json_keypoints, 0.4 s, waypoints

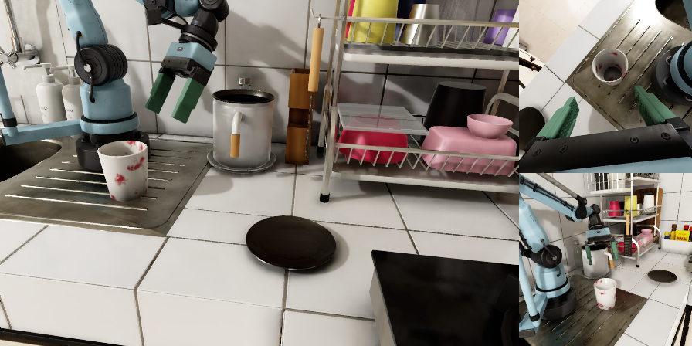R 199 52 152, 8 -54 -84, -100 -6 -6, 94. Camera 800 -201 317, -71 56 -42, 61 79 3
{"arm": {"points": [188.8, 116.7, 252.2, 255.5, 55.2, 155.1, 141.9, 47.8, 148.7]}}

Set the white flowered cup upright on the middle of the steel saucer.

{"arm": {"points": [196.2, 95.8, 216.0, 252.2, 23.3, 119.8, 138.2, 24.7, 120.0]}}
